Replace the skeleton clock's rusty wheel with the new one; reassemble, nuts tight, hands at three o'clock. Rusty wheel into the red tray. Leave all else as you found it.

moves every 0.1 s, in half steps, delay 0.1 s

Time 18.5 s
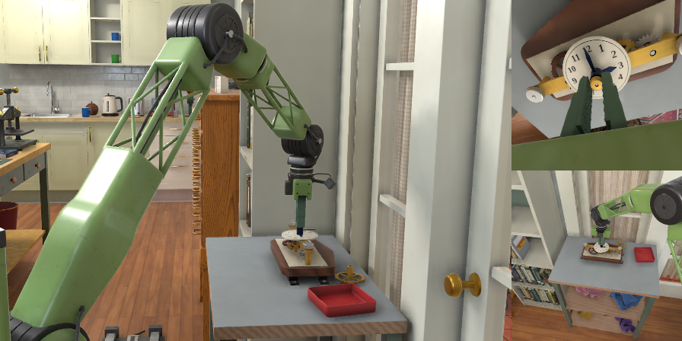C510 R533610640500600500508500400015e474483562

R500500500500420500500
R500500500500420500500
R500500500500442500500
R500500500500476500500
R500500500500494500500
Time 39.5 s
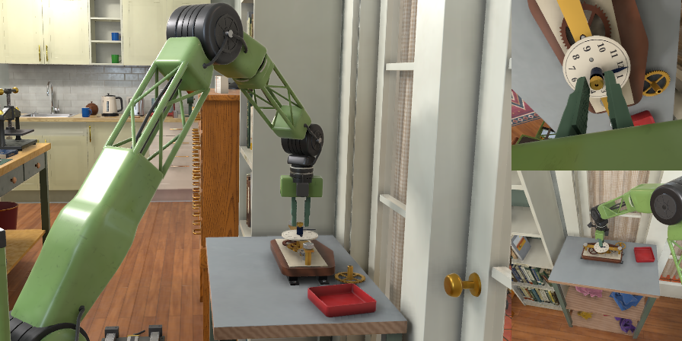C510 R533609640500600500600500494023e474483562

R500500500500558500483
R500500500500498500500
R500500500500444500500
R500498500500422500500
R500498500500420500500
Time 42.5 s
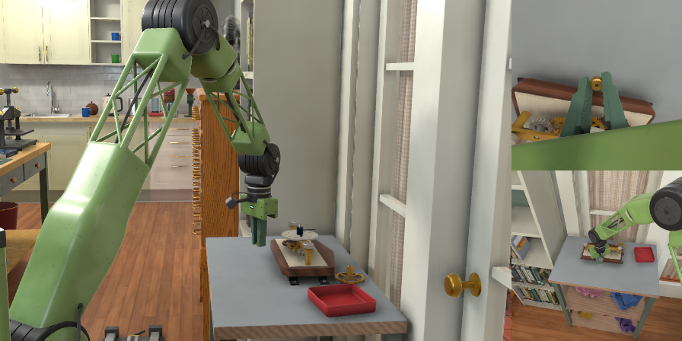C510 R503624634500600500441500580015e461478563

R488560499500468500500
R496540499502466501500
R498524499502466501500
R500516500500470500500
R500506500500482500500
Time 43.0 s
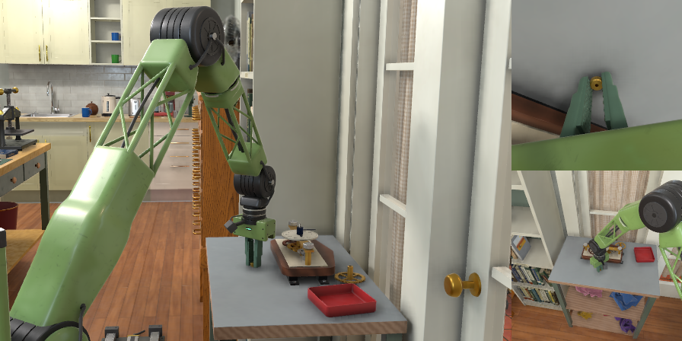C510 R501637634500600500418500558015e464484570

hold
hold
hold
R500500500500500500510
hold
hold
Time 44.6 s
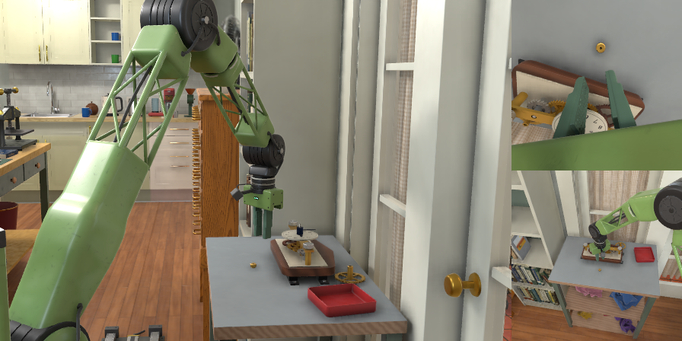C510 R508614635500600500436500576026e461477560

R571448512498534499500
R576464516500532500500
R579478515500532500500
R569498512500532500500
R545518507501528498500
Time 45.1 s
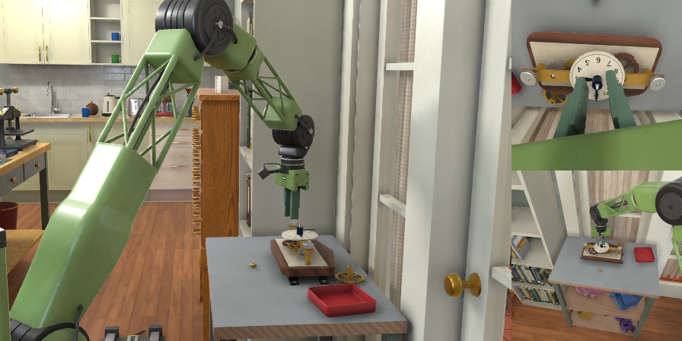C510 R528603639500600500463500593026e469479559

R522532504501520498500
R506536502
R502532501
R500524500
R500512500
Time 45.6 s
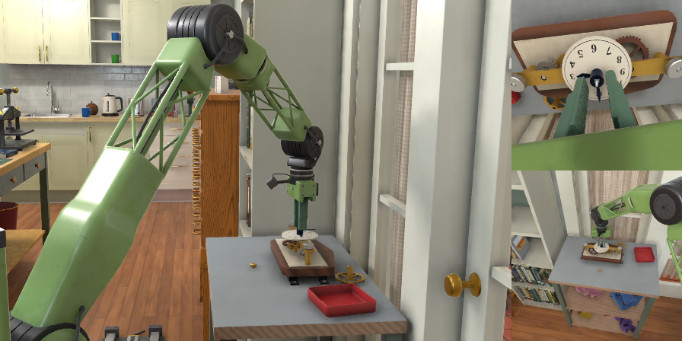C510 R533611640500600500475500597026e475484563

R500504500
hold
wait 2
R498500499500500500483
hold
hold
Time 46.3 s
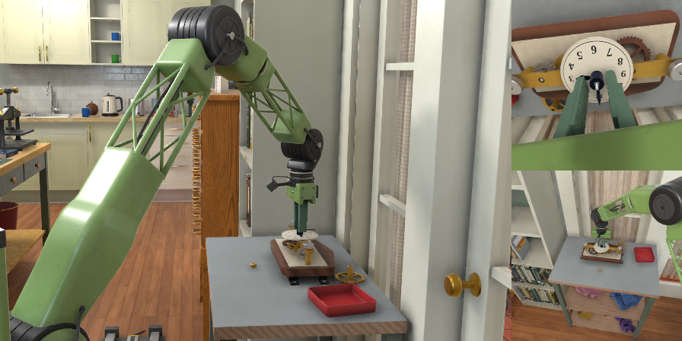C510 R533612640500600500474500597025e475484563

hold
hold
hold
R500492500
R500476500
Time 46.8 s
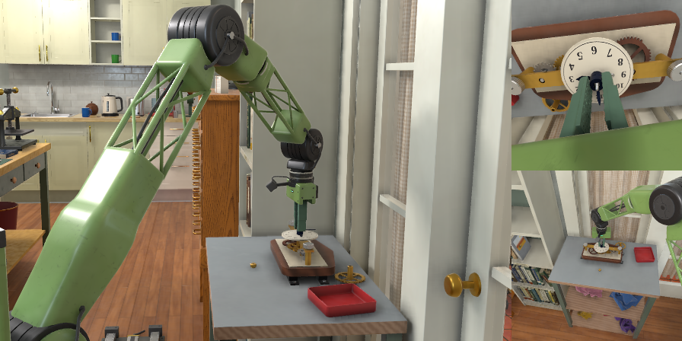C510 R533612640500600500474500597016e475484563

R500468500
R500476500
R500488500
R500494500
hold
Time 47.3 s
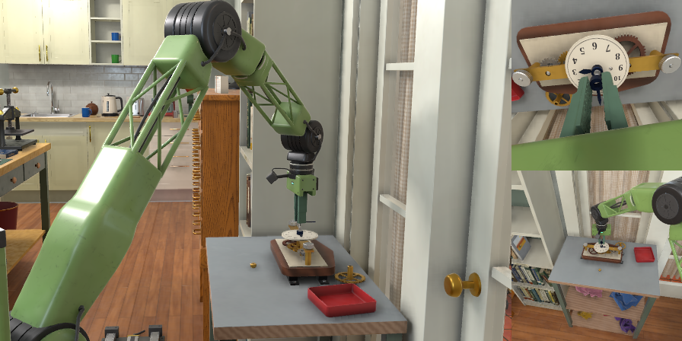C510 R533607639500600500474500597016e473482561

hold
R493488502500512500500
R481474505500524500500
R453472512500528500500
R429484516500528500500
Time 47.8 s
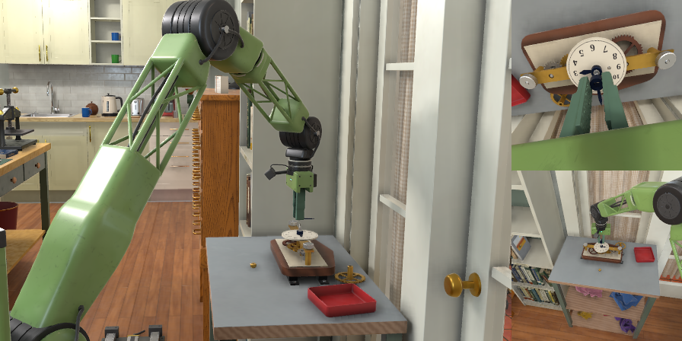C510 R531604640500600500483500599016e472481560

R418506518500528500500
R415530518499528502500
R425554518499528502500
R439570514500528500500
R455582509502528501500
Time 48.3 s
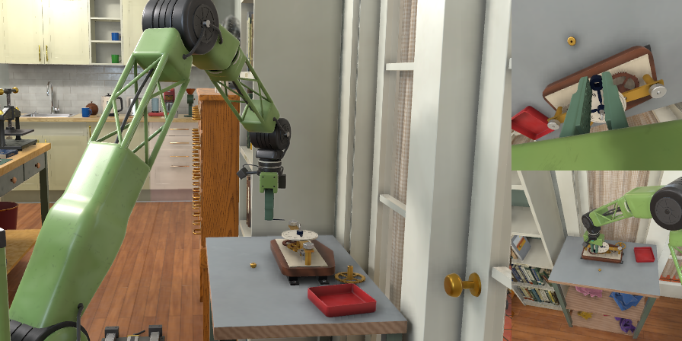C510 R510608645500600499511501599016e461479563

R467586507502528501500
R478586506500528500500
R488580503500528500500
R496560502500526500500
R498540499500524500500
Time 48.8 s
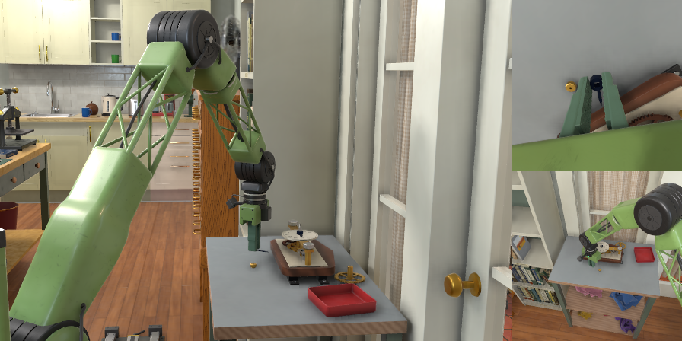C510 R501631647500600500537500593016e463486574

R500522500
R500514500500504500500
hold
hold
hold
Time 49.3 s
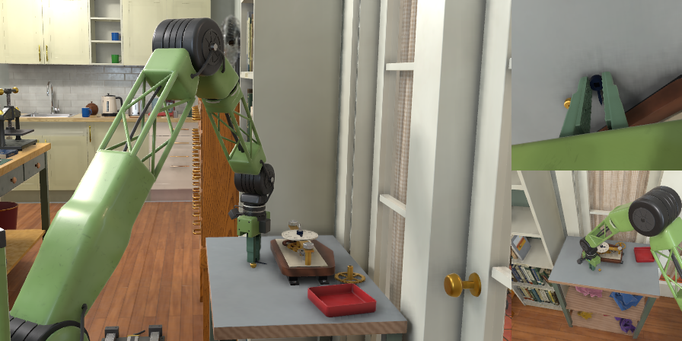C510 R501637647500600500547500588016e464489577

R500502500500500500510
R500502500500500500509
hold
hold
R500494500
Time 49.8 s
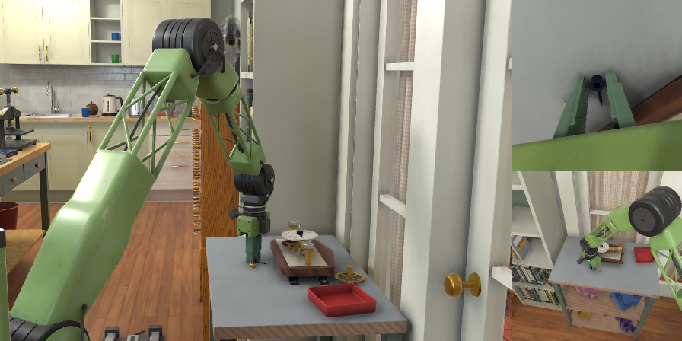C510 R501638647500600500548500588025e464489577

R500480500500502500500
R503460500500510500500
R508440499500524500500
R518430496500532500500
R528430494500534500500
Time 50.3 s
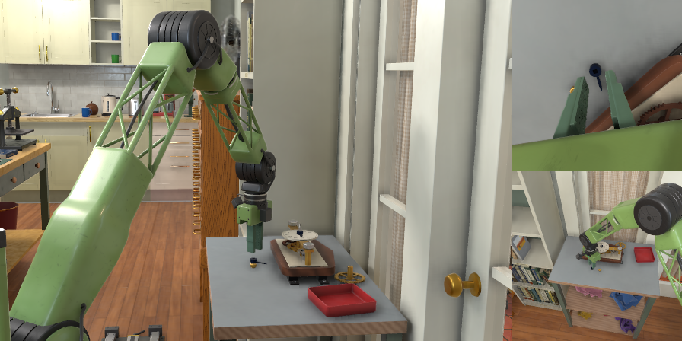C510 R502627646500600500558500581025e462486573

R539434492500534500500
R546438490500532500500
R553446487500532500500
R558450487500534500500
R564456486500534500500
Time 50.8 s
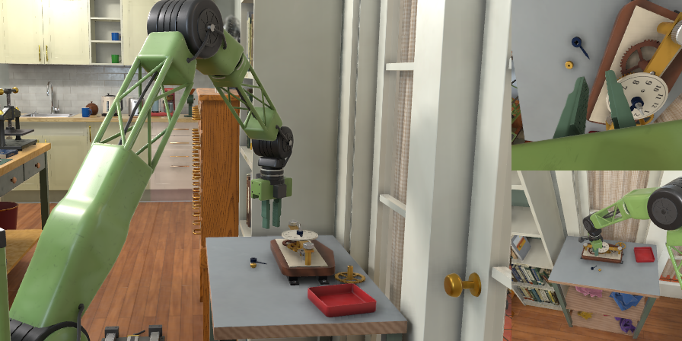C510 R514610644500600500581500559025e464480564

R568466484500534500500
R565482484500534500500
R557498488498534499500
R540516493498526499500
R518530496501514498500
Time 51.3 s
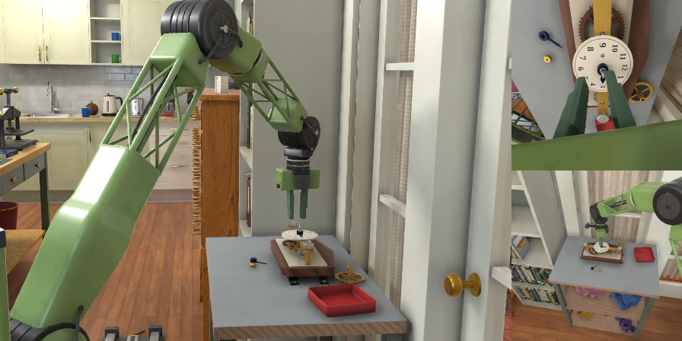C510 R531605640500600500595500530025e472481561

R504536498501506498500
R500538500
R500534500
R500524500
R500512500
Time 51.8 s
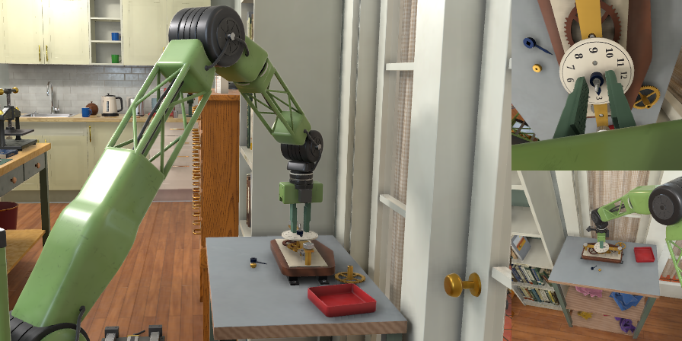C510 R533614639500600500597500526025e475484563

hold
hold
R500500500500500500484
hold
hold
hold
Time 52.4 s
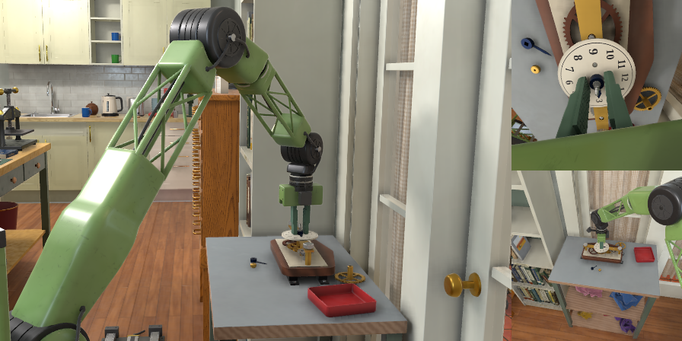C510 R533615639500600500597500526018e476485564

hold
hold
R500498500
R500488500
R500474500
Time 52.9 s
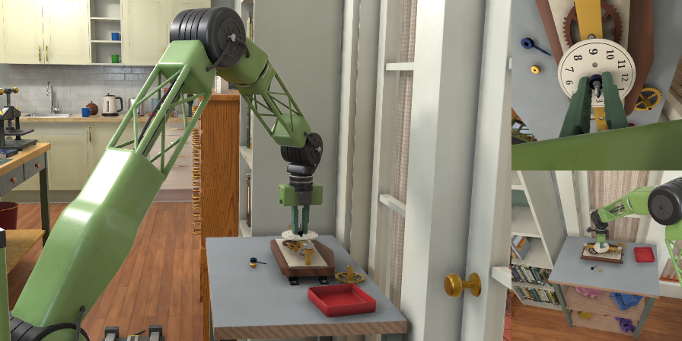C510 R533615639500600500597500526017e476485564

R499464502
R499460502
R500468500
R500482500
hold
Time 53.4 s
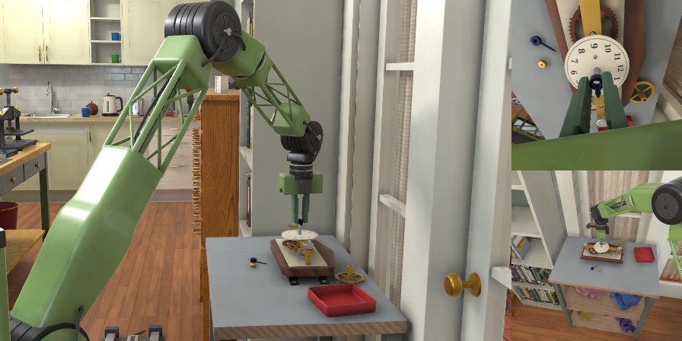C510 R533607640500600500597500526017e473482561

hold
hold
R489490494500496500500
R474484485500492500500
R449494471500490500500
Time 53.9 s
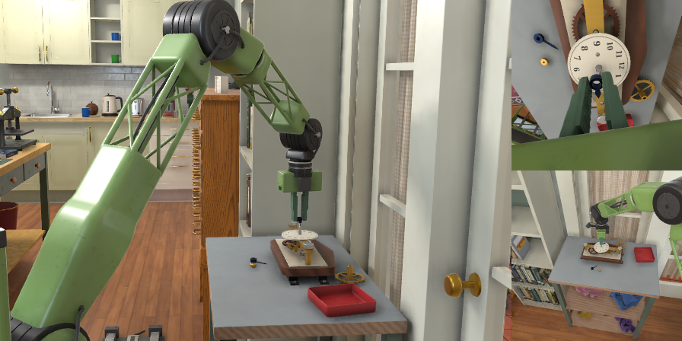C510 R531605639500600500596500528017e473481560

R431518462499490502500
R425540457499490502500
R431558459500490500500
R440574466500490500500
R451584472500490500500
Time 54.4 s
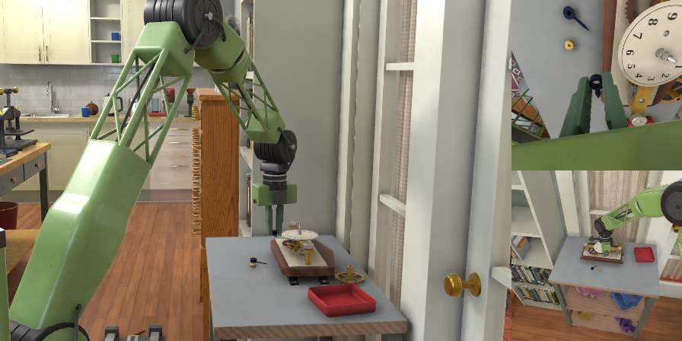C510 R513614628500600500593500537017e464475556

R467588480499490502500
R480580490499490502500
R491560495500490500500
R495538496
R500522500500496500500
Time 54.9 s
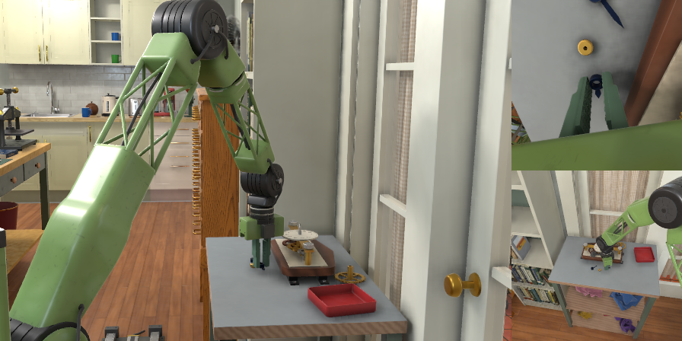C510 R506635624500600500589500545017e466481564

R500514503
R500506500
R500502500
hold
hold
R500502500500500500510
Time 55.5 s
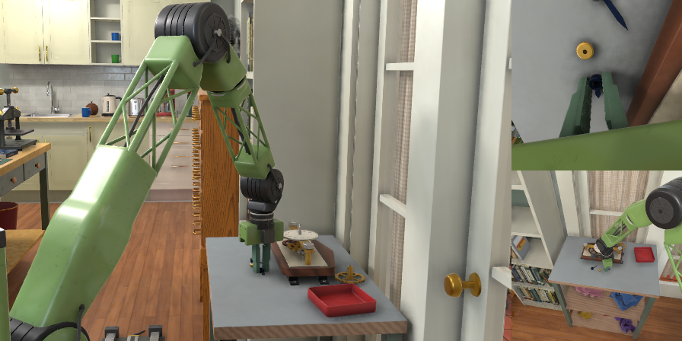C510 R506637625500600500589500546017e468482566

hold
hold
R500500500
R500492500
R500478500
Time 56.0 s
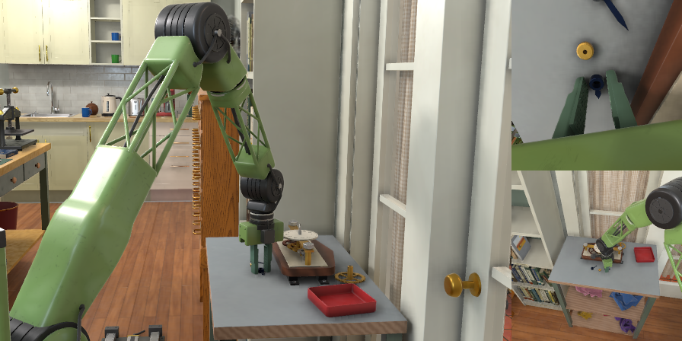C510 R506637625500600500589500546027e468483566

R500460500
R500444500
R500434500
R500434500
R500434500
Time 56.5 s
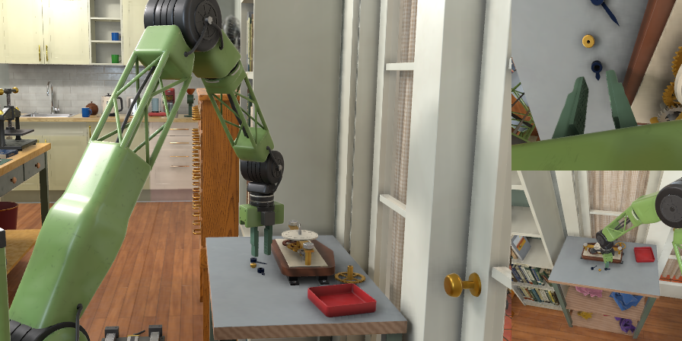C510 R506624625500600500589500546027e463477559

R500432500
R506428502500506500500
R518424509500516500500
R539428522500522500540
R562444535500524500540
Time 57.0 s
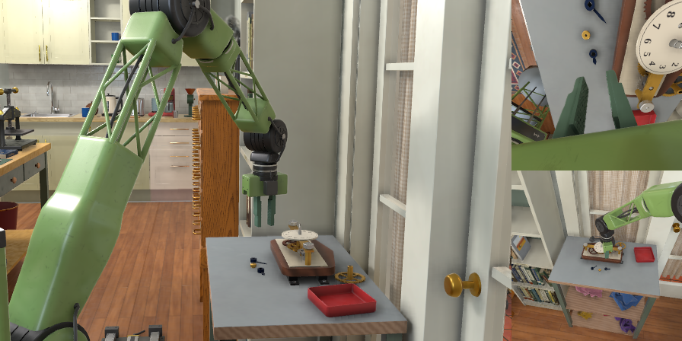C510 R509603626500600500592500539027e458470550

R580468544500524500540
R588488550500524500540
R579510545500524500540
R560532534500524500533
R535542520500518500500
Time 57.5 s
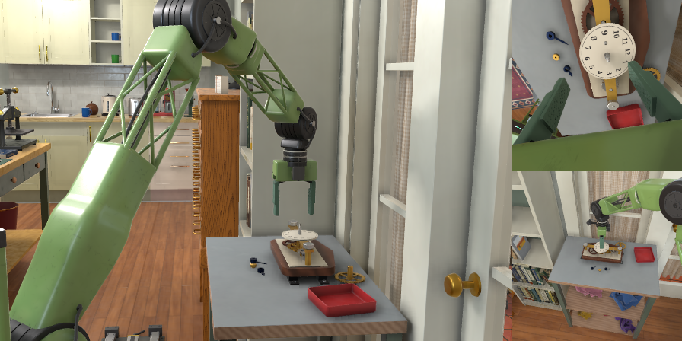C510 R529599638500600500599500517092e468477556

R514542508501508498500
R504538501501502498500
R500536500
R500536500
R498524499
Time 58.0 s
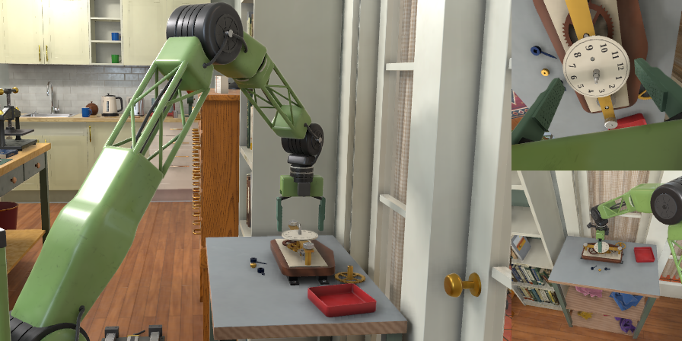C510 R533610640500600500599500511104e474483562

R500512500
R500506500
hold
hold
hold
R500500500500500500487
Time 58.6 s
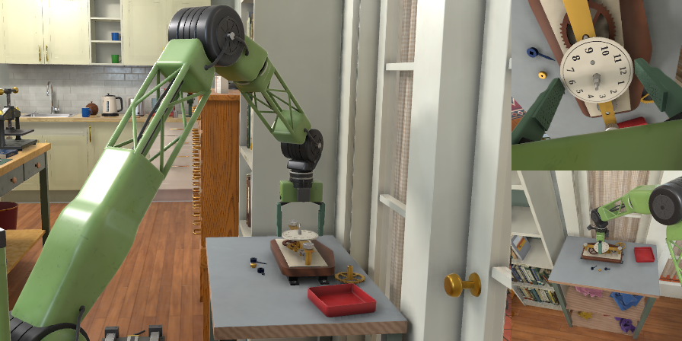C510 R533613640500600500599500511104e475484563

hold
hold
hold
hold
hold
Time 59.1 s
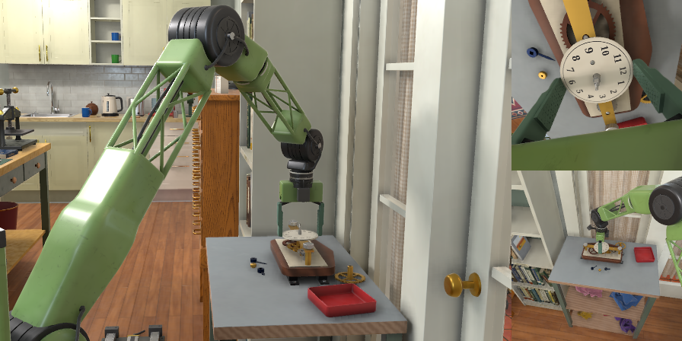C510 R533613640500600500599500511099e475484563

R500492500500500500490
R500480500
R500466500
R500460500
R500464500
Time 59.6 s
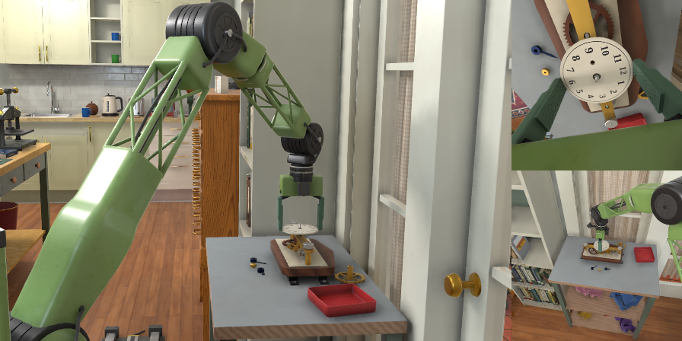C510 R533607640500600500599500511098e474483562

R500476500
R500488500
hold
hold
hold
R494488488500496500500
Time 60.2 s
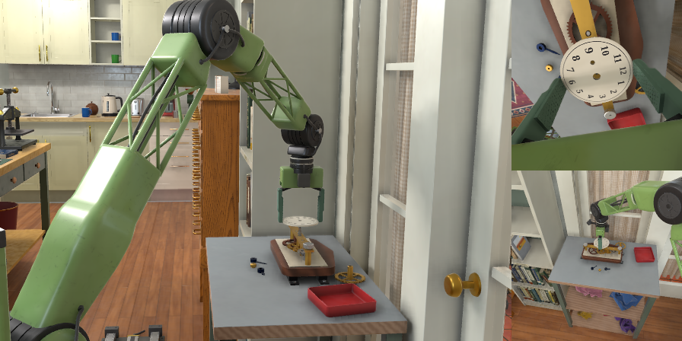C510 R533603640500600500599500511098e473481560

R485476471500490500500
R468478443500488500500
R457494421500488500500
R452504408500488500500
R450514404499488502500
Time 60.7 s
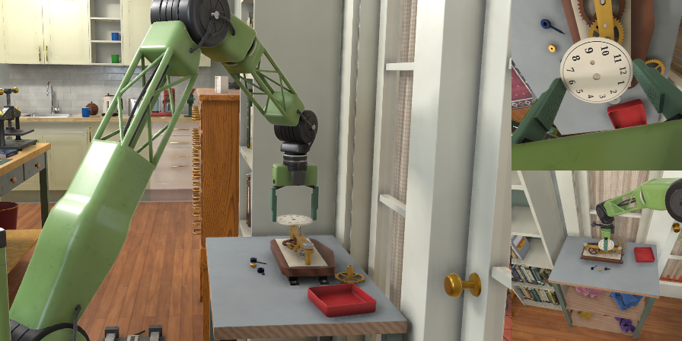C510 R526600628500600500598500519098e467474551

R449524405499488502500
R450530408500488500500
R450536411500488500500
R453542413499488502500
R458552417497488500500
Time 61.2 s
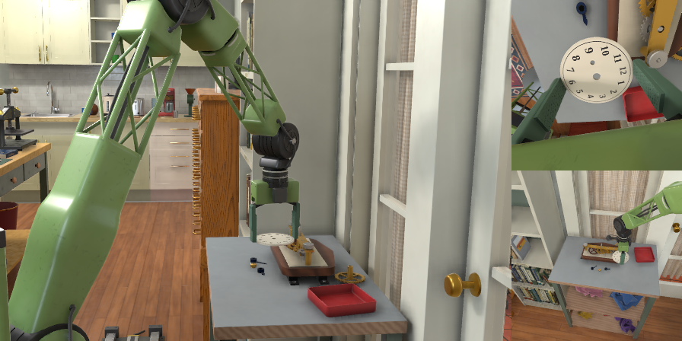C510 R512607602500600501595499531098e459465536

R459562423497488500500
R463574436500488500500
R473580449500488500500
R484568468499488502500
R493552487499490502500
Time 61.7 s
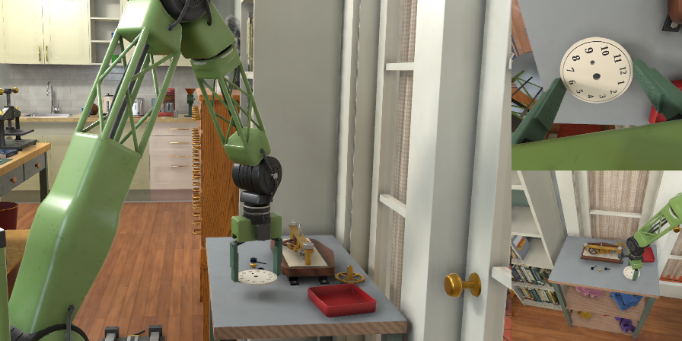C510 R502626583500600500591500542098e461465535

R496532495500494500500
R500518500
hold
hold
R500500500
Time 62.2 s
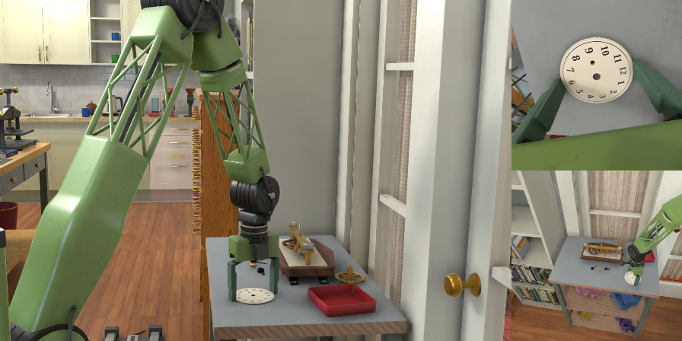C510 R501634581500600500589500546098e465468540

hold
hold
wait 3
R500500500500500500510
hold
hold
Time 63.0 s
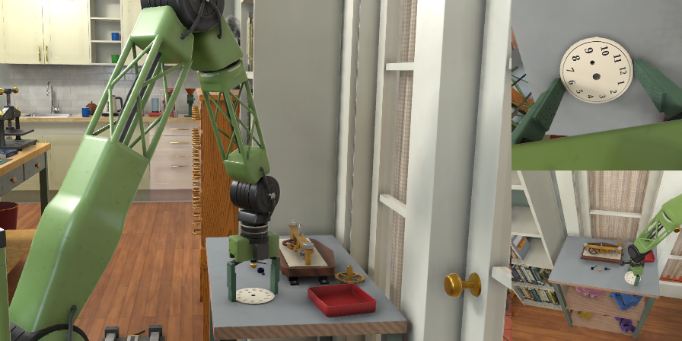C510 R501634581500600500589500546104e465469540

R500486500
R500468503500502500460
R503444515500502500460
R513426533500502500460
R518422552500502500460
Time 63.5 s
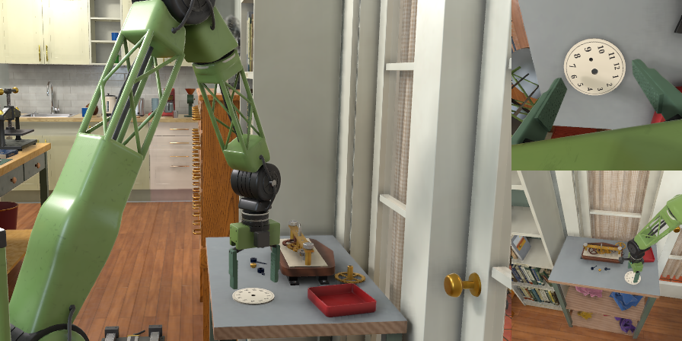C510 R502625583500600500589500545091e461466536

R523430568500502500460
R526442581500502500464
R529450588500502500500
R532462593500504500500
R531468594
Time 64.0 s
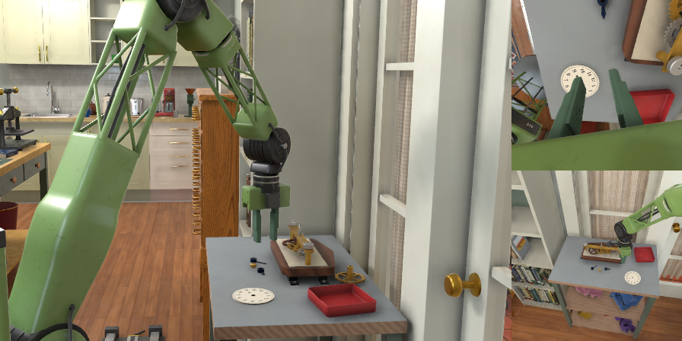C510 R509607604500600500590500543034e457464537

R532474596500502500500
R533478598
R532486600501502498500
R533490598503504500500
R533494598
